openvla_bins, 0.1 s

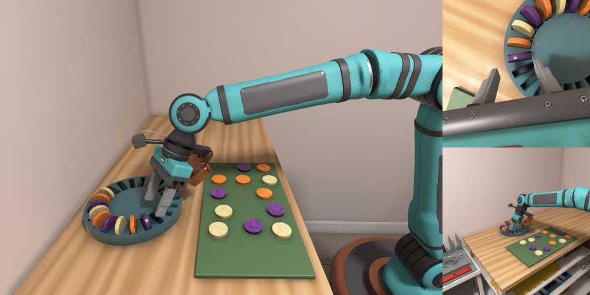R -152 128 576, -39 91 16, -57 -38 73, 58. Base. Camera 455, 1 -89 -45

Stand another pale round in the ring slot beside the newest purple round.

135 126 129 137 129 116 133 128 128 128
